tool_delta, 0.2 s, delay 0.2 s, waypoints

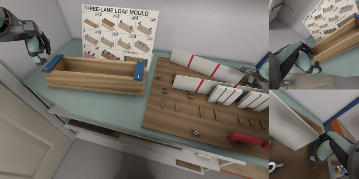R 561 454 411, 0 100 0, 71 0 71, 5, tips 14 26 90, 15 50 92, 5 37 58. L -260 216 303, 0 100 0, 17 0 -99, 16, tips 14 -19 91, 14 -59 91, 5 -37 62. Base. Head 0 40. Camera 466, 0 76 65, 100 0 0

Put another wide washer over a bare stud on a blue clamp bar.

R500500480499500500496t501503499i500497498m500500498 L500500500499500501501t500500500m500500500 B500500500 E500500
